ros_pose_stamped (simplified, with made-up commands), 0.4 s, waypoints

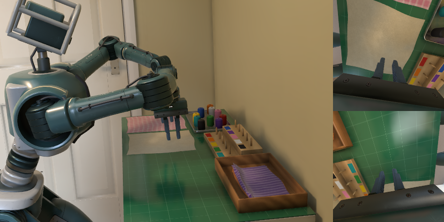R 423 1 96, 6 0 -100, -100 2 -6, 22. L 428 215 95, 5 -1 -100, 100 -1 5, 22. Base. Camera 245 -1519 582, 10 96 -25, 99 -12 -6
right_pose: {position: {x: 0.4231, y: 0.0009, z: 0.0957}, orientation: {x: -0.700, y: 0.713, z: -0.020, w: 0.020}}
right_gripper: {position: 0.0222}
left_pose: {position: {x: 0.4279, y: 0.2146, z: 0.0948}, orientation: {x: 0.711, y: 0.702, z: 0.015, w: 0.019}}
left_gripper: {position: 0.0220}
base: {forward: 0.0000, left: 0.0000, turn_left: 0.000}

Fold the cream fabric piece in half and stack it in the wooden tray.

right_pose: {position: {x: 0.4229, y: 0.0005, z: 0.0957}, orientation: {x: -0.700, y: 0.714, z: -0.020, w: 0.020}}
left_pose: {position: {x: 0.4278, y: 0.2143, z: 0.0949}, orientation: {x: 0.711, y: 0.702, z: 0.016, w: 0.019}}
base: {forward: 0.0000, left: 0.0602, turn_left: 0.003}
